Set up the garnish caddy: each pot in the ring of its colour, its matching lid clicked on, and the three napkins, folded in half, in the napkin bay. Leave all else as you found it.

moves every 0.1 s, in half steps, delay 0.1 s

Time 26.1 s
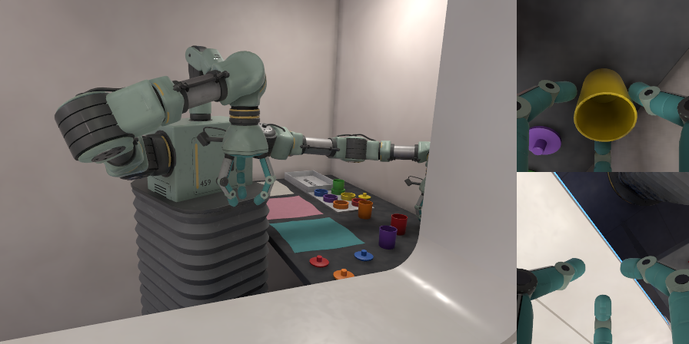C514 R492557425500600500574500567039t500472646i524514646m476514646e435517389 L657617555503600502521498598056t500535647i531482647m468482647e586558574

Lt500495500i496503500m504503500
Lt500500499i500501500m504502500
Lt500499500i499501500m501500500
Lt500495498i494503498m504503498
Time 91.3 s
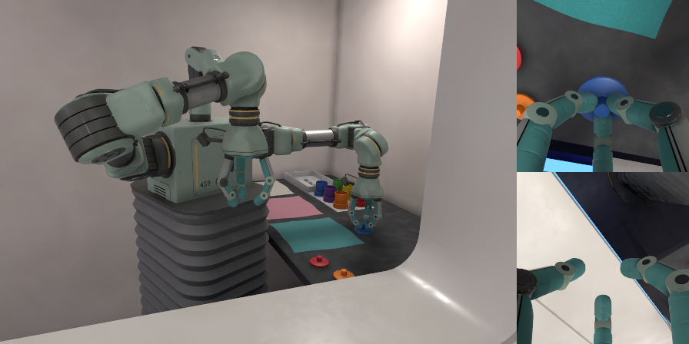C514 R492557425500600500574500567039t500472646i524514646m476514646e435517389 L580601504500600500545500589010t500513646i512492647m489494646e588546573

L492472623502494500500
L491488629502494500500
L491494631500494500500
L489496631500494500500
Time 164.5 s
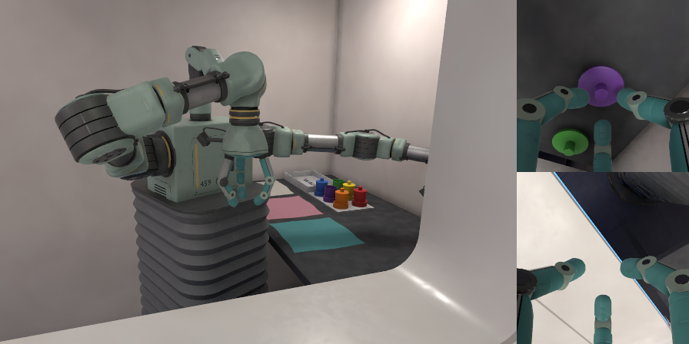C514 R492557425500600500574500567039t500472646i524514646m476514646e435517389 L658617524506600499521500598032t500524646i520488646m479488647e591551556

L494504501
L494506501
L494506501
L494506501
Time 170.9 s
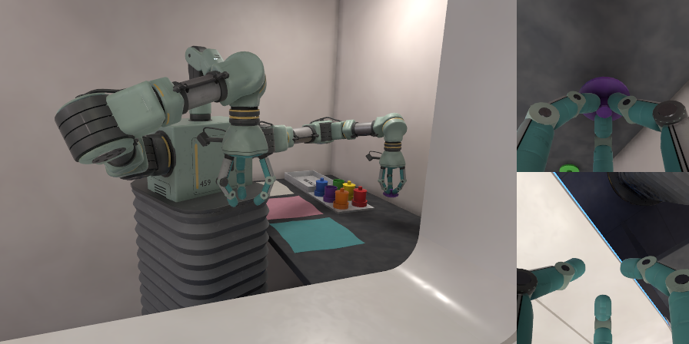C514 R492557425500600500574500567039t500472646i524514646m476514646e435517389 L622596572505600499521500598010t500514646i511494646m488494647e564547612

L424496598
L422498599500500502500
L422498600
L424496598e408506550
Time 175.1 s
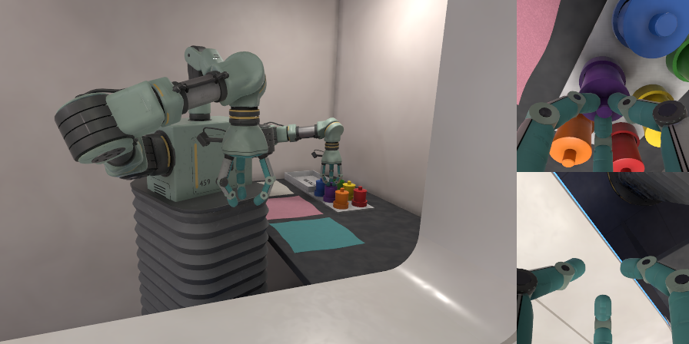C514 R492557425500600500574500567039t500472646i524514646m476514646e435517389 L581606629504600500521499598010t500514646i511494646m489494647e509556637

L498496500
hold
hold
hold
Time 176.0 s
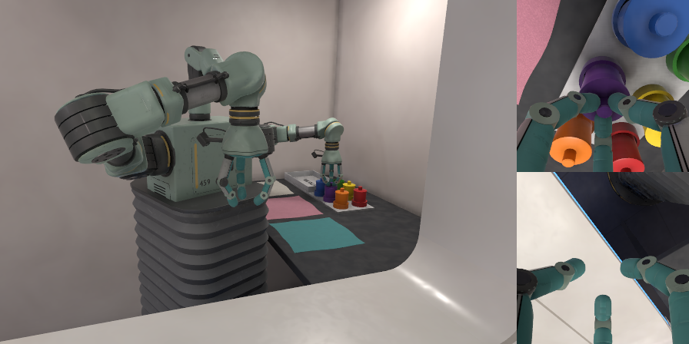C514 R492557425500600500574500567039t500472646i524514646m476514646e435517389 L581606629504600500521499598010t500515646i511494646m489494646e509555637

L498514500
L498516500
hold
L498516502
hold
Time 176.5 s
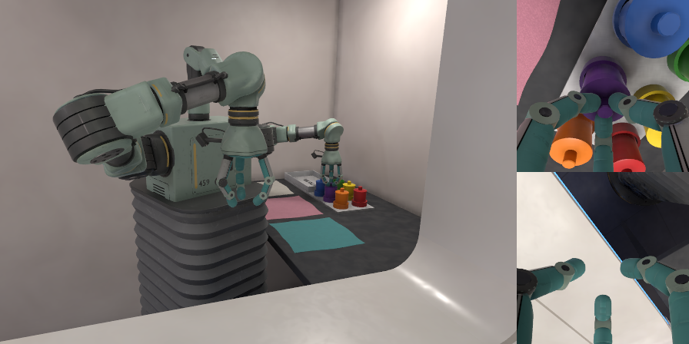C514 R492557425500600500574500567039t500472646i524514646m476514646e436517389 L581606629504600500521499598010t500515646i510495646m489494646e509556637

L498518502
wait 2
L501502504
L498504502
L498500502
L498494502
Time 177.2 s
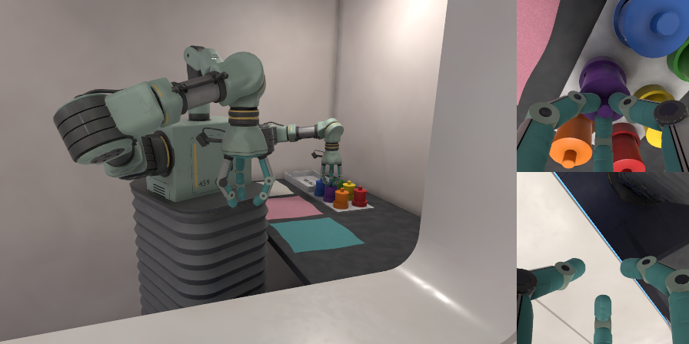C514 R492557425500600500574500567039t500472646i524514646m476514646e436517389 L581606629503600500521499598010t500515646i510495646m489494646e509556637

L498488502i484508490
L498484500
L498484500
hold
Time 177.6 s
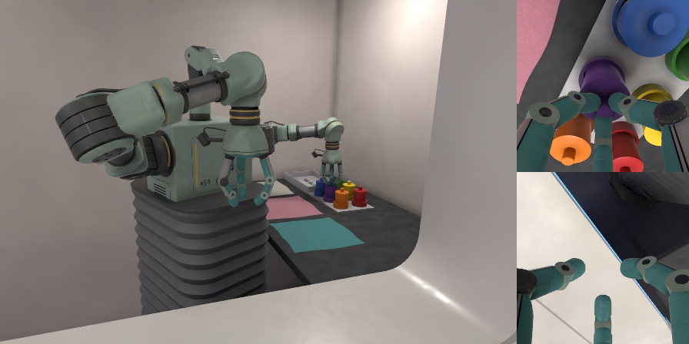C514 R493557425500600500574500567039t500472646i524514646m476514646e436517389 L581605629503600500521499598010t500515646i511495646m489494646e509555637

hold
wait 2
L496500501
L496504501
L496508501
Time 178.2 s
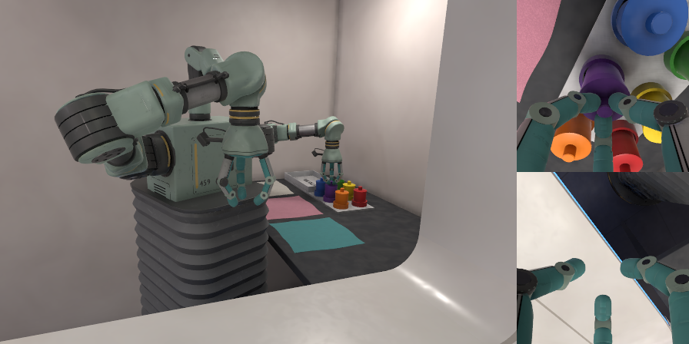C514 R492557425500600500574500567039t500472646i524514646m476514646e435517389 L581604629503600500521499598010t500515646i511495646m489494646e509554638

L498508500
hold
hold
hold
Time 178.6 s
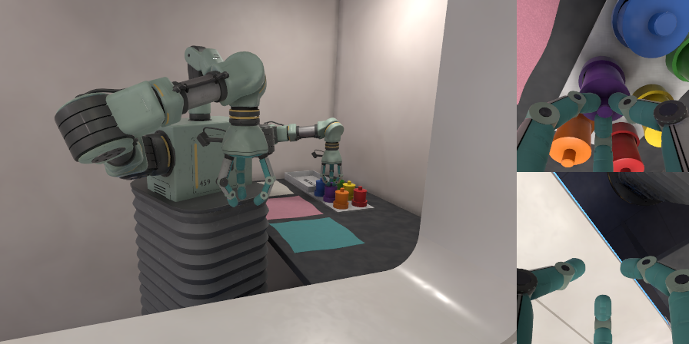C514 R492557425500600500574500567039t500472646i524514646m476514646e435517389 L581606629503600500521499598010t500515646i511495646m489494646e509555637

L496498499t500491496i487507493m513507493
Lt500497499i496502498m504503498
Lt500501500i501500500m499500500
Lt500502500i502499500m498499500
L498498500t500503500i503498500m497498500
Lt500504500i503497500m497498500
Lt500512500i514491500m488493500
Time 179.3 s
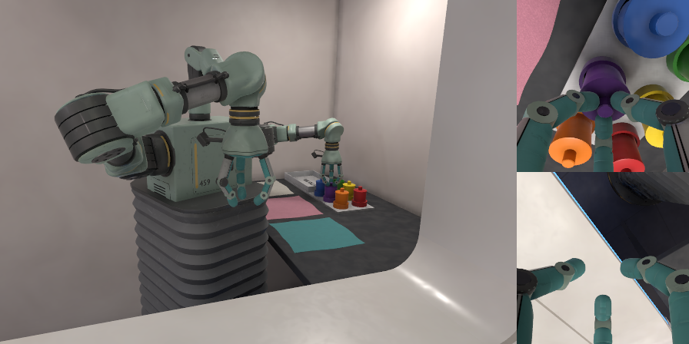C514 R492557425500600500574500567039t500472646i524514646m476514646e435517389 L581606629503600500521499598015t500518646i513494646m487493647e509555637

Li517489500m488493500
Li517489500
Li513492500m495496500
Li504497500
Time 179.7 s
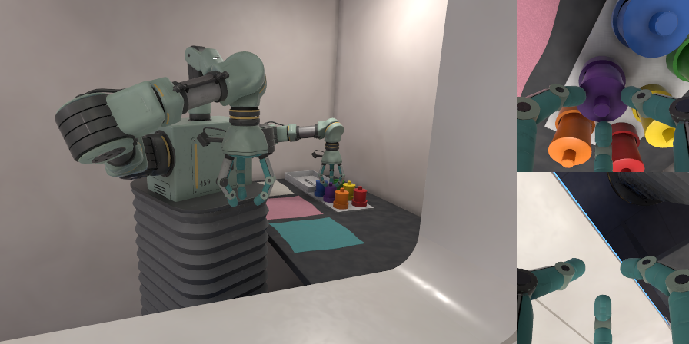C514 R492557425500600500574500567039t500472646i524514646m476514646e435517389 L581606629503600500521499598042t500529646i527485646m476487647e509555637

Li497502500
Li494503501
Li495503501
hold
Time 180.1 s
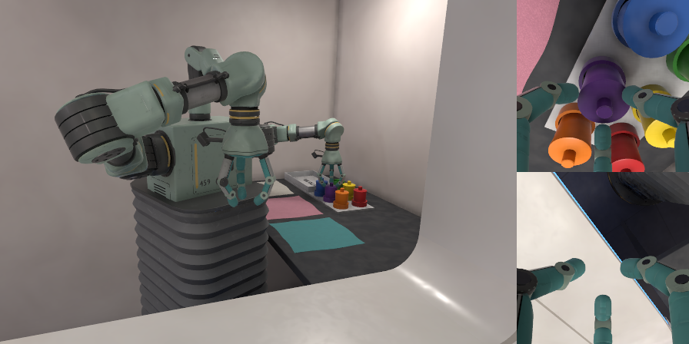C514 R492557425500600500574500567039t500472646i524514646m476514646e435517389 L581606629503600500521499598046t500530646i529483646m474485647e509555637

hold
hold
L498484500t500496501i495503500m504503500
L498468498
L503448493500498500500t500496500i495503500m504502500
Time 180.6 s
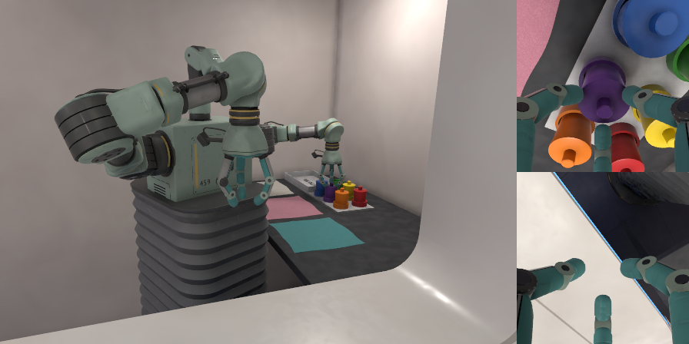C514 R492557425500600500574500567039t500472646i524514646m476514646e435517389 L581606629503600500521499598043t500529646i526485647m474485647e509555637

L512438484500496500500t500497499i497502499m503501499
L535450461498490500500t500493498i492505497m508504497e550480495
L559470435498484500500t500498499i497502499m502501499e579502486
L577490416498480498500t500496499i495503498m505503499
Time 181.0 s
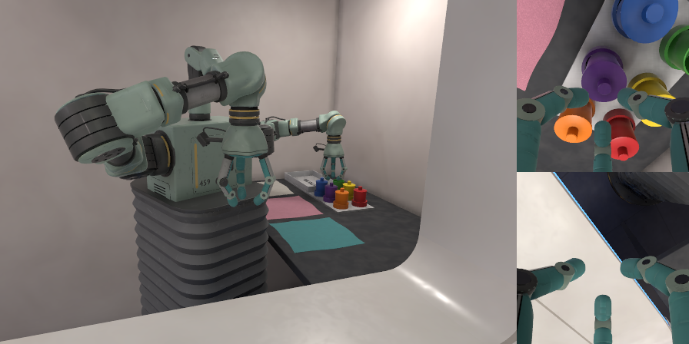C514 R492557425500600500574500567039t500472646i524514646m476514646e435517389 L583597626503600500519499598031t500524646i520489646m480488646e512549637

L584498409500476498500t500502501i504498501m497499502
L584502409500476498500t500502501
L583502407500476498500
L583500407498476498500e607512456
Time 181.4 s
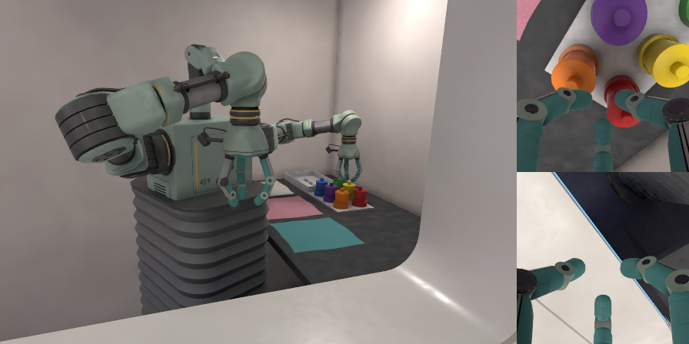C514 R493557425500600500574500567039t500472646i524514646m476514646e436517389 L597597612504600500507500600028t500523646i519489646m481489646e528552634

L583502407498476498500
L583502407500476498500
L585502407500476498500
L585500407500476498500
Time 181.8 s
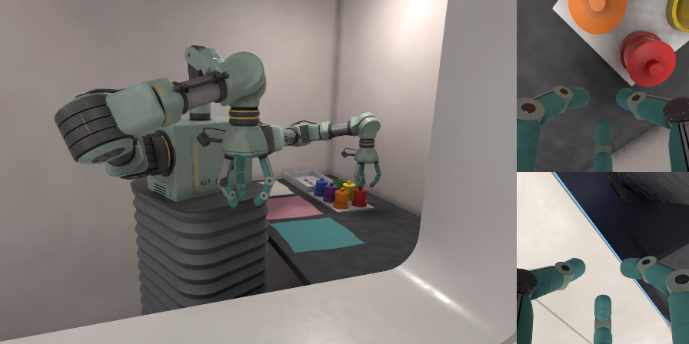C514 R492557425500600500574500567039t500472646i524514646m476514646e435517389 L611598597504600500493501600031t500524646i521488646m479488647e545553626

L583500407498476498500
L584500409498476498500
L584502409498476498500
L584502409500476498500
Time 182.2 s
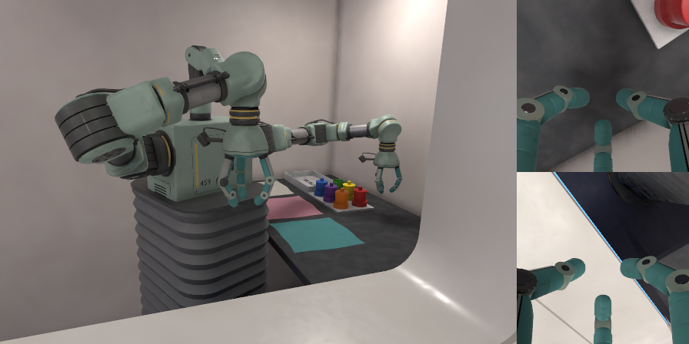C514 R492557425500600500574500567039t500472646i524514646m476514646e435517389 L625599581504600500479501598031t500524646i521488646m479488647e561550615

L583502407499476496500
L583502407499476496500
L582502409497478496500
L575500416498480498500e563476390
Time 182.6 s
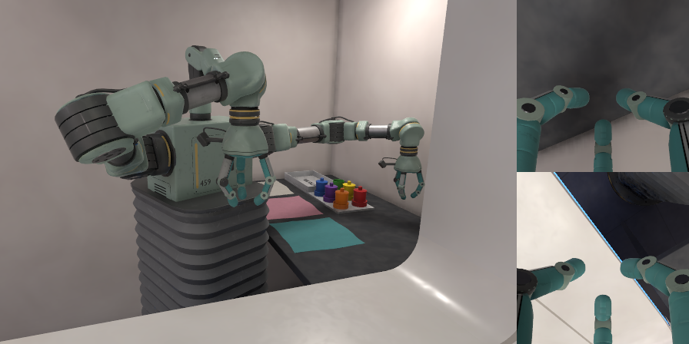C514 R492557425500600500574500567039t500472646i524514646m476514646e435517389 L639600566505600500466502594031t500524646i521488646m479488647e575545600

L562500428498482498500
L548498444500486498500
L535496461500488498500
L519496477
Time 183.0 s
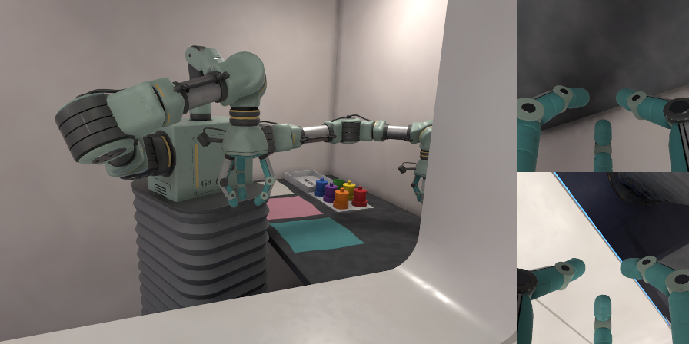C514 R492557425500600500574500567039t500472646i524514646m476514646e435517389 L651600553505600500456503590031t500524646i521488646m479488647e584542583

L508496489
hold
hold
hold
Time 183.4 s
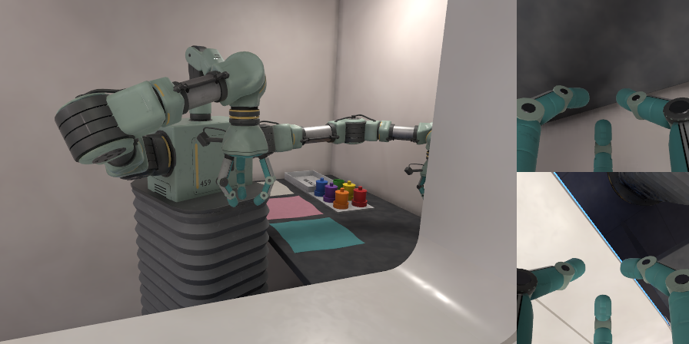C514 R492557425500600500574500567039t500472646i524514646m476514646e435517389 L654600550506600500453503588031t500524646i521488646m479488647e586541578

B501500499
B504499489
B511497472
B518495456
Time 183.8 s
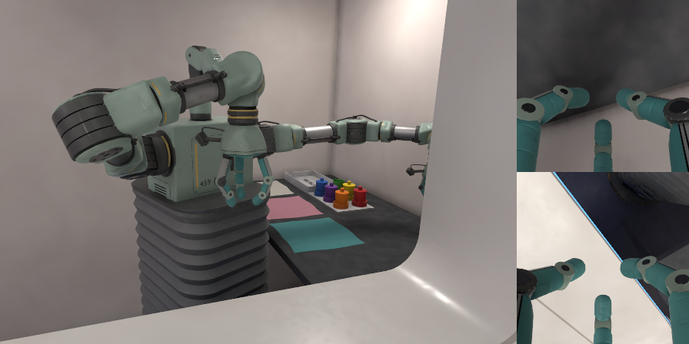C514 R491556424500600500576500565039t500472646i524514646m476514646e434517389 L655601545506600499455503589031t500524646i521488646m479489647e587541576

B521494448
B520494451
B515496463
B507498482
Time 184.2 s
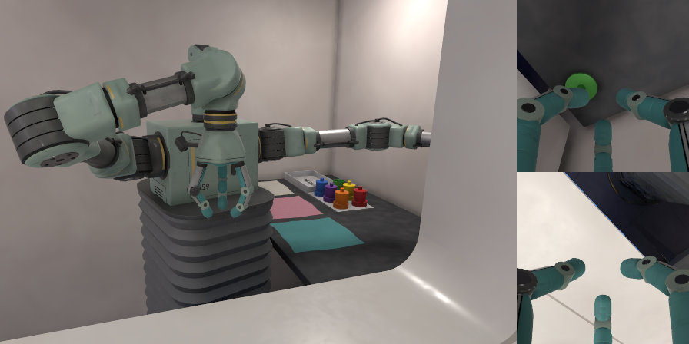C514 R481557409500600501585500553039t500472646i524514646m476514646e419518385 L661601505505600500468502595031t500524646i521488646m479488647e597541549

hold
hold
hold
hold
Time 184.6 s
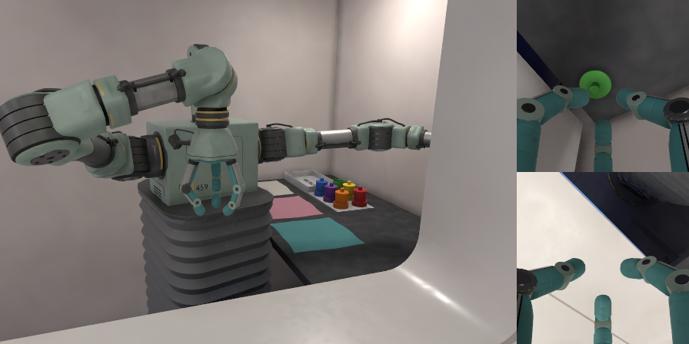C514 R479556411500600500585500552039t500472646i524514646m476514646e416517384 L660600504506600498470503595032t500524646i521488646m479489647e598541544

hold
hold
hold
hold
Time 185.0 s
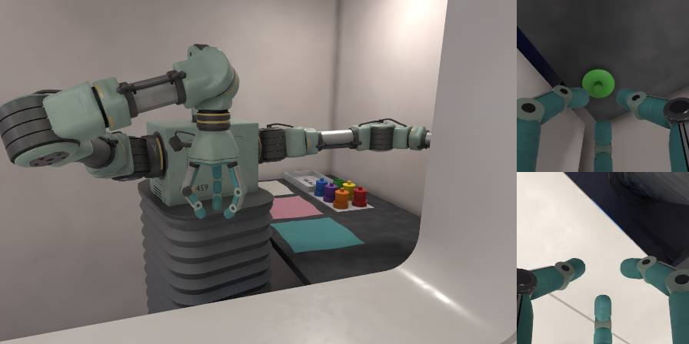C514 R479557409500600501585500552039t500472646i524514646m476514646e416517384 L661601502506600499470503595032t500524646i521488646m479489647e599541543

hold
hold
hold
hold
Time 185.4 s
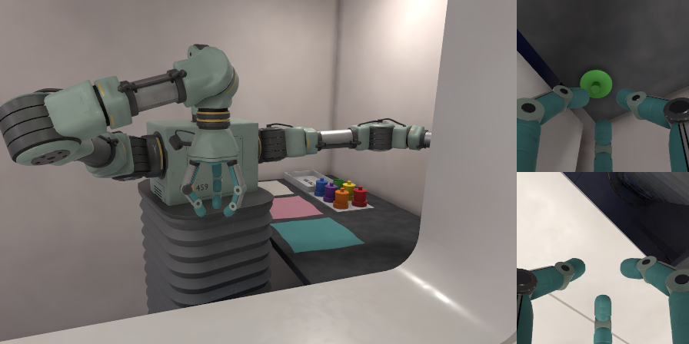C514 R479557410500600500585500552039t500472646i524514646m476514646e416517384 L661600503506600499470503595032t500524646i521488646m479489647e599541544

L501502496
L507510495
L515522490
L520532485
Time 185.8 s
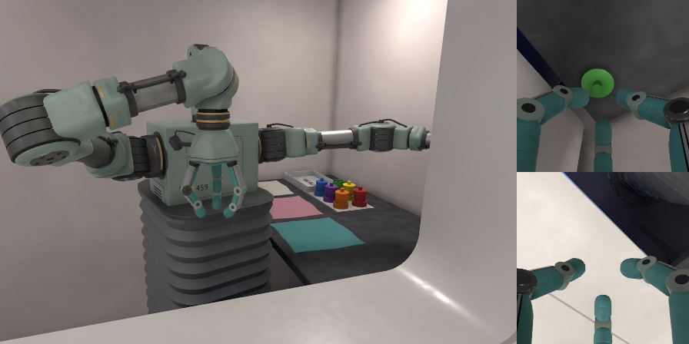C514 R479557410500600500585500552039t500472646i524514646m476514646e416517384 L662602502506600499470503595032t500524646i521488646m479489647e599542542

L524540482
L522542483
L518544485
L511546490
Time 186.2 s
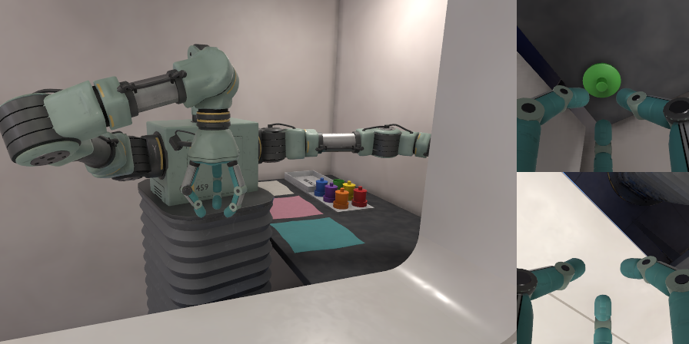C514 R479557410500600500585500552039t500472646i524514646m476514646e416517384 L666609499505600499470503595032t500524646i521488646m479489647e600544534

L505540495
L500532498
L498518500
hold
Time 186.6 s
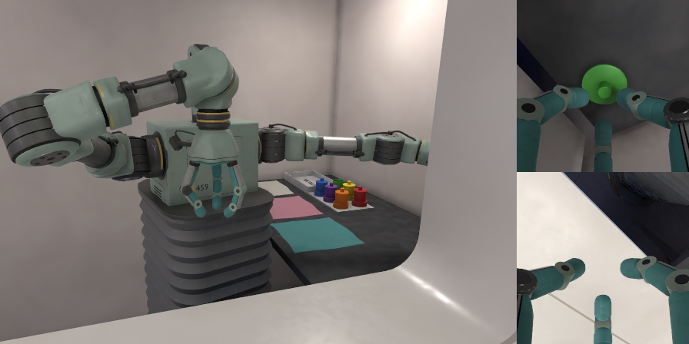C514 R479557410500600500585500552039t500472646i524514646m476514646e416517384 L668616498505600499470503595032t500524646i521488646m479489647e600549528

hold
hold
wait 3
L492494503
hold
